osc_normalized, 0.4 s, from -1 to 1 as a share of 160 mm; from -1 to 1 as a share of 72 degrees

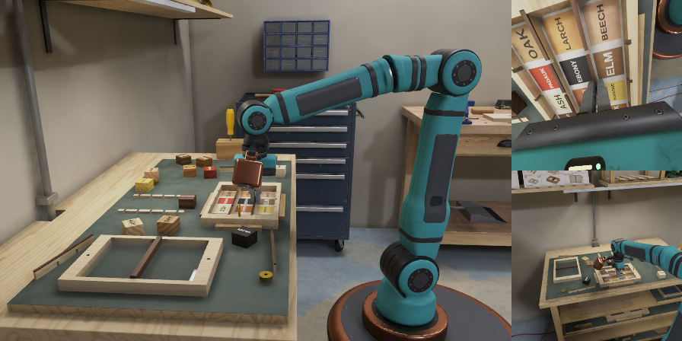R 523 109 43, 0 0 -100, -100 2 0, 4. Base. Camera 443 1218 466, 7 -95 -29, -100 -7 -1

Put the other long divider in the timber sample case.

[0.002, 0.001, 0.040, 0.000, 0.000, 0.000, 0.67, 0.000, 0.000, 0.000]
